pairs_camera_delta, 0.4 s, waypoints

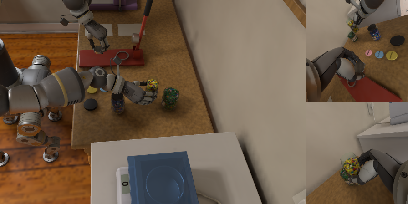R -7 -48 926, 66 -11 74, 61 66 -44, 37, tips 14 13 105, 17 62 105, 3 63 105, -10 59 102, -24 71 92. L -224 -219 1027, -8 61 79, -90 -39 21, 30, tips 13 -17 104, 20 -60 105, 4 -60 105, -8 -35 47, -18 -35 43. Camera 835, 9 -61 -79

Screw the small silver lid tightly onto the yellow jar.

R: position x=-72 y=-61 z=+41 rotation rx=+0.6 ry=-4.9 rz=-6.4 grip=-15 thumb thumb_x=+1 thumb_y=+37 thumb_z=-13 index index_x=-1 index_y=-21 index_z=-6 middle middle_x=+1 middle_y=-12 middle_z=-3 ring ring_x=+0 ring_y=-4 ring_z=-1 little little_x=+0 little_y=+0 little_z=+0 | L: position x=+7 y=-38 z=-16 rotation rx=+2.4 ry=-16.1 rz=-20.5 grip=-15 thumb thumb_x=+4 thumb_y=-36 thumb_z=-15 index index_x=-3 index_y=+19 index_z=-6 middle middle_x=+0 middle_y=+18 middle_z=-7 ring ring_x=-1 ring_y=+0 ring_z=-1 little little_x=+0 little_y=+0 little_z=+0
